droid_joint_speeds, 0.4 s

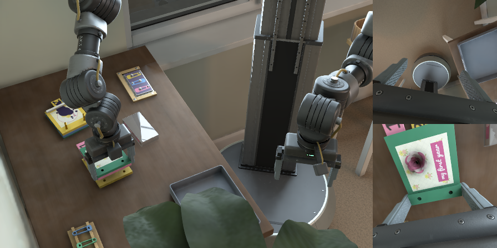R joints 32 41 -50 63 -65 -32 -133, 458 -424 50, 0 0 -100, -67 74 0, 100. L joints 21 -8 -26 83 10 -106 18, 508 64 179, 0 0 -100, 0 -100 0, 110. Torso joints 945. Base. Camera 1330 -50 1181, -68 -13 -72, -19 98 -1

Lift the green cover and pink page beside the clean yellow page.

[0.00, -0.09, -0.07, -0.23, 0.18, 0.07, -0.17, 0.16, 0.00, 0.00, 0.00, 0.00, 0.00, 0.00, 0.00, 0.00, 0.000, 0.000, 0.000, 0.000]
